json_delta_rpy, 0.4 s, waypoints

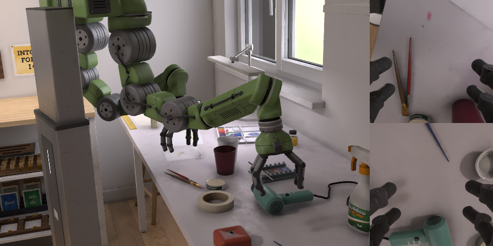R 248 -697 140, 5 -16 -99, -86 49 -13, 82, tips 18 -49 146, 18 49 147, -18 49 147, -18 -49 147. L 276 -120 92, -3 -10 -99, 98 18 -5, 95, tips 19 56 146, 18 -55 147, -18 -55 146, -18 55 147. Base. Camera -527 -1574 649, 48 84 -27, 86 -51 -5

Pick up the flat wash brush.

{"right": {"position": {"x": 0.1, "y": -0.2, "z": -0.1}, "thumb": {"thumb_x": 0.0, "thumb_y": -0.1, "thumb_z": 0.0}, "index": {"index_x": 0.0, "index_y": 0.3, "index_z": 0.0}, "middle": {"middle_x": 0.0, "middle_y": 0.1, "middle_z": -0.1}, "ring": {"ring_x": 0.0, "ring_y": -0.3, "ring_z": 0.0}}, "left": {"position": {"x": -104.2, "y": -103.0, "z": -27.0}, "rotation": {"roll": 3.6, "pitch": 9.9, "yaw": 2.1}, "thumb": {"thumb_x": 0.0, "thumb_y": 0.2, "thumb_z": 0.0}, "index": {"index_x": 0.0, "index_y": 0.0, "index_z": -0.1}, "middle": {"middle_x": 0.0, "middle_y": -0.4, "middle_z": 0.0}, "ring": {"ring_x": 0.0, "ring_y": 0.7, "ring_z": 0.1}}, "base": {"forward": -0.2, "left": -0.2, "turn_left": 0.0}}
